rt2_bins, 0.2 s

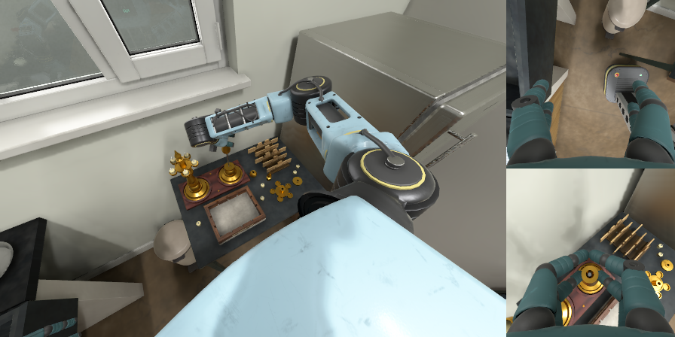R 546 -303 272, 36 -56 -74, -84 -54 0, 0, tips 18 -9 128, 19 6 127, -19 15 131, -19 -17 131. L 339 393 210, 0 0 -100, 0 -100 0, 112, tips 19 66 131, 19 -66 131, -19 -66 131, -19 66 131. Base. Head -43 55. Camera 107 -49 765, 42 -39 -82, -68 -73 0

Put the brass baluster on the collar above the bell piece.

0 127 128 100 128 128 128 254 128 128 128 128 128 128 128 128 128 128 128 128 128 128 128 128 128 128 0 128 128 128 128 128 128 128 128 128 128 128 128 128 128 128 128 128
